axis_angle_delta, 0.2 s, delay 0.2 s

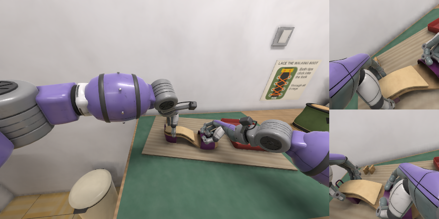R 566 -187 54, 16 75 -64, 98 -21 1, 10, tips 18 29 106, 18 65 108, 7 44 74, -10 40 66. L 605 -81 69, -2 -9 -100, -98 20 0, 58, tips 14 -10 124, 21 -83 126, 4 -83 125, -13 -83 122. Base. Camera 220 -7 368, 89 -7 -46, -8 -100 0

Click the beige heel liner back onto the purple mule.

right position: 0.0 0.1 -0.5; rotation: -0.11 0.99 0.12 0.7; gripper: 1.2; thumb: 0.0 0.0 0.0; index: -0.1 0.4 0.2; middle: 0.0 0.0 0.0; ring: 0.0 0.0 0.0
left position: -0.1 0.1 1.4; rotation: 0.99 -0.12 0.02 0.2; gripper: 5.8; thumb: 0.0 0.0 0.0; index: 0.0 0.0 0.0; middle: 0.0 0.0 0.0; ring: 0.0 0.0 0.0
